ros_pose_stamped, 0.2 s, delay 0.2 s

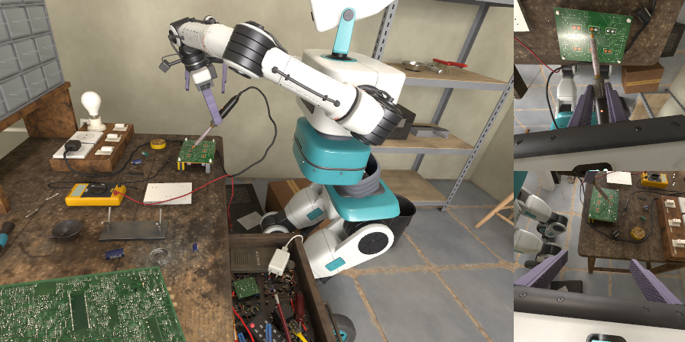R 454 -316 167, 2 61 -79, 100 -3 0, 126. L 402 -53 149, -35 -7 -94, 21 -98 0, 24. Base. Camera 384 824 486, -12 -85 -51, -99 9 9
right_pose: {position: {x: 0.4535, y: -0.3157, z: 0.1674}, orientation: {x: -0.678, y: -0.660, z: -0.234, w: 0.224}}
right_gripper: {position: 0.1255}
left_pose: {position: {x: 0.4022, y: -0.0528, z: 0.1486}, orientation: {x: 0.978, y: 0.103, z: -0.179, w: 0.017}}
left_gripper: {position: 0.0241}
base: {forward: 0.0000, left: 0.0000, turn_left: 0.000}

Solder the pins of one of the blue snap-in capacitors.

right_pose: {position: {x: 0.4535, y: -0.3157, z: 0.1675}, orientation: {x: -0.678, y: -0.660, z: -0.234, w: 0.224}}
left_pose: {position: {x: 0.4022, y: -0.0530, z: 0.1451}, orientation: {x: 0.978, y: 0.104, z: -0.179, w: 0.018}}
left_gripper: {position: 0.0122}
base: {forward: -0.0001, left: 0.0000, turn_left: 0.000}
